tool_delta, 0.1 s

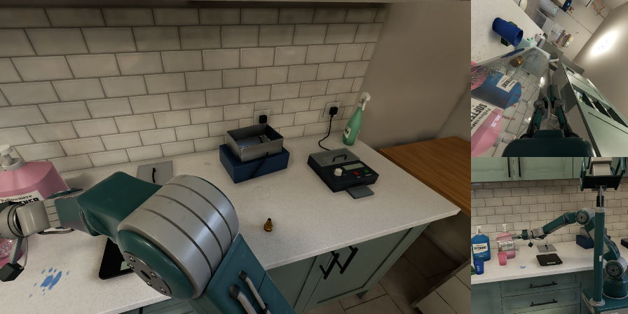R -534 353 221, -94 7 -33, 13 -82 -56, 2. Base. Camera 1499, 0 59 81, 100 0 0

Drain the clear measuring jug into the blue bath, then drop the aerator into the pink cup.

R495492551496500500498 B500500500
